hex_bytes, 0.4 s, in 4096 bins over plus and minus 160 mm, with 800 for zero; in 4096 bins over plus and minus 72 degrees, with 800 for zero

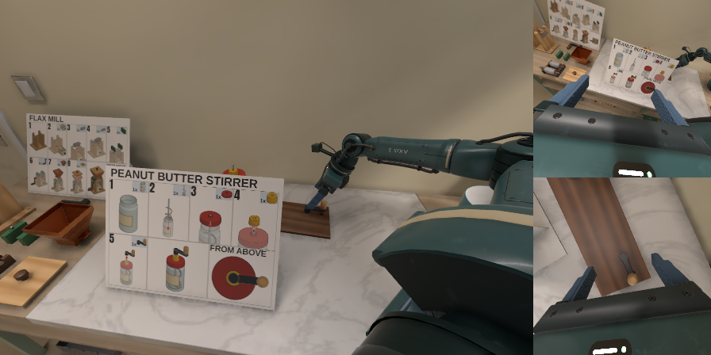R 156 446 549, -38 91 15, 39 1 92, 98. L -337 79 12, 4 52 85, 100 -2 -4, 110. Base. Head -37 35. Camera 537, 0 57 82, 100 0 0

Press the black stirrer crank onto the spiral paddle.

7D28048FB7F78047F5794800800800800800800000800800800800800
